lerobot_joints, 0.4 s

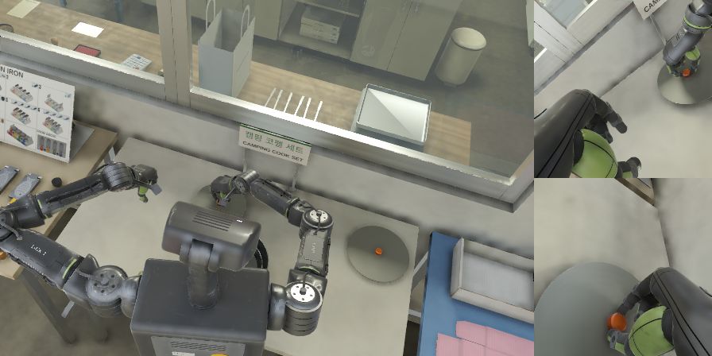R joints 70 15 -89 64 78 -41 -7, 580 24 44, 0 0 -100, 57 82 0, 8, tips 15 30 124, 16 63 125, 7 43 69, -10 40 61, -21 39 55. L joints 93 69 -85 127 69 -68 47, 440 230 251, 0 -1 -100, -96 26 0, 21, tips 15 -22 124, 15 -71 125, 6 -44 74, -10 -40 66, -21 -39 59. Torso joints 453. Base. Camera -393 -66 1441, 62 -4 -78, 5 -99 9
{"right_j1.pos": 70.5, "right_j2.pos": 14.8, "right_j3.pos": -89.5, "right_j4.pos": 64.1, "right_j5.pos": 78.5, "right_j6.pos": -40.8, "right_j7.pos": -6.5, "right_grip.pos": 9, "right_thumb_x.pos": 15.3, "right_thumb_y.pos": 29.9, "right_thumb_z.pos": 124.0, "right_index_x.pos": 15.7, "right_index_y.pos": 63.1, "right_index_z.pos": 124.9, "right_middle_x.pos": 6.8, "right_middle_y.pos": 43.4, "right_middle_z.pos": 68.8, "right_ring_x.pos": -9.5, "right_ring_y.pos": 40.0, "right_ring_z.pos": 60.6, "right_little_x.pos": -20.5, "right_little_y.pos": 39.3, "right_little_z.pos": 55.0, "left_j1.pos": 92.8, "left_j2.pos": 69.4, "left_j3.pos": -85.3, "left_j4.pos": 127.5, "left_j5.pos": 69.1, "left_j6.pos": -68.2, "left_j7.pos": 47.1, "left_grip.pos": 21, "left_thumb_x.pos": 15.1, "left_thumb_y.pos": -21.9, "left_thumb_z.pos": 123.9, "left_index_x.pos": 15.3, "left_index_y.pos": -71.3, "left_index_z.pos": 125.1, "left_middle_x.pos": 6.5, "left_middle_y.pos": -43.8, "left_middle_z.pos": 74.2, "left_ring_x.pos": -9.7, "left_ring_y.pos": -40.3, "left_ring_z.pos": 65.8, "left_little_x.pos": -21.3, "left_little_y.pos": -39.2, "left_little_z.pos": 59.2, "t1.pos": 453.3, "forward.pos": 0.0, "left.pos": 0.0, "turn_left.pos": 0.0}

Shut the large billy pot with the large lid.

{"right_j1.pos": 79.2, "right_j2.pos": 18.8, "right_j3.pos": -87.8, "right_j4.pos": 73.8, "right_j5.pos": 81.1, "right_j6.pos": -48.7, "right_j7.pos": -1.5, "right_grip.pos": 0, "right_thumb_x.pos": 16.8, "right_thumb_y.pos": 42.6, "right_thumb_z.pos": 120.5, "right_index_x.pos": 17.4, "right_index_y.pos": 51.1, "right_index_z.pos": 121.3, "right_middle_x.pos": 6.8, "right_middle_y.pos": 43.5, "right_middle_z.pos": 64.0, "right_ring_x.pos": -10.4, "right_ring_y.pos": 41.1, "right_ring_z.pos": 57.0, "right_little_x.pos": -20.6, "right_little_y.pos": 40.4, "right_little_z.pos": 52.0, "left_j1.pos": 92.9, "left_j2.pos": 69.4, "left_j3.pos": -85.3, "left_j4.pos": 127.5, "left_j5.pos": 69.2, "left_j6.pos": -68.3, "left_j7.pos": 47.1, "left_grip.pos": 22, "left_thumb_x.pos": 15.2, "left_thumb_y.pos": -21.9, "left_thumb_z.pos": 124.0, "left_index_x.pos": 15.2, "left_index_y.pos": -71.4, "left_index_z.pos": 125.2, "left_middle_x.pos": 6.4, "left_middle_y.pos": -43.2, "left_middle_z.pos": 73.4, "left_ring_x.pos": -9.8, "left_ring_y.pos": -40.3, "left_ring_z.pos": 65.7, "left_little_x.pos": -21.0, "left_little_y.pos": -39.3, "left_little_z.pos": 59.2, "t1.pos": 452.8, "forward.pos": 0.0, "left.pos": -0.1, "turn_left.pos": 0.0}
